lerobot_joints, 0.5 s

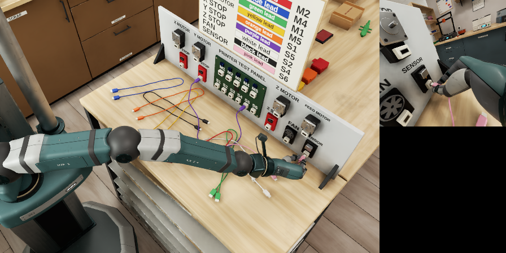R joints -51 75 44 -10 69, 593 710 49, 0 88 -47, 100 4 8, 3, tips 19 30 126, 17 51 125, 6 45 63. Torso joints 610. Base. Camera 781 28 1009, -45 42 -78, 69 72 -1
{"j1.pos": -50.7, "j2.pos": 75.2, "j3.pos": 43.7, "j4.pos": -9.9, "j5.pos": 68.7, "grip.pos": 3, "thumb_x.pos": 18.7, "thumb_y.pos": 29.5, "thumb_z.pos": 125.8, "index_x.pos": 16.7, "index_y.pos": 50.6, "index_z.pos": 125.3, "middle_x.pos": 6.4, "middle_y.pos": 44.7, "middle_z.pos": 62.9, "t1.pos": 610.5, "forward.pos": 0.0, "left.pos": 0.0, "turn_left.pos": 0.0}

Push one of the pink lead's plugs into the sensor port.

{"j1.pos": -50.7, "j2.pos": 75.2, "j3.pos": 43.3, "j4.pos": -9.4, "j5.pos": 68.7, "grip.pos": 0, "thumb_x.pos": 19.6, "thumb_y.pos": 43.2, "thumb_z.pos": 121.9, "index_x.pos": 17.7, "index_y.pos": 45.2, "index_z.pos": 122.8, "middle_x.pos": 6.4, "middle_y.pos": 44.8, "middle_z.pos": 63.2, "t1.pos": 610.5, "forward.pos": 0.0, "left.pos": 0.0, "turn_left.pos": 0.0}
